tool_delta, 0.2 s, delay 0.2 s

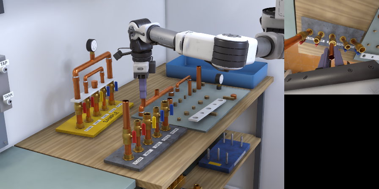R -17 554 1517, 0 100 0, 9 -1 100, 14. Base. Camera 756, -1 34 94, 100 4 0

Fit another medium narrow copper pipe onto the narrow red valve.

R517445514500500500486
